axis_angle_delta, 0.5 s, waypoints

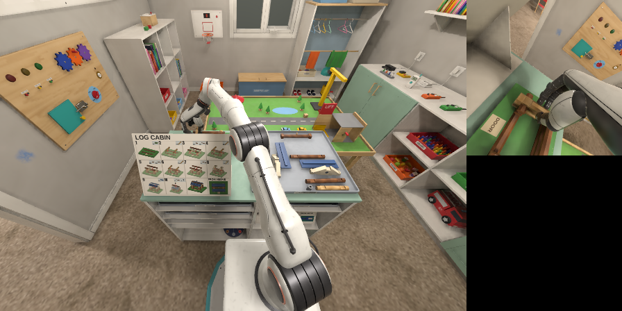R 719 379 97, -1 -5 -100, 2 100 -5, 17, tips 21 47 177, 34 85 178, 9 85 178, -14 61 79, -31 60 72. Base. Head 0 48. Camera 21 158 692, 67 0 -74, 0 -100 0

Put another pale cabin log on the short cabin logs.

position: 0.0 0.0 1.2; rotation: 0.91 0.37 0.15 0.1; gripper: 0.2; thumb: 0.2 1.5 -0.4; index: -0.2 -0.7 -0.3; middle: 0.0 -0.6 -0.2; ring: -0.1 0.0 0.0; little: 0.1 0.0 0.0
base: 0.0 0.0 0.0
head: -0.1 0.0
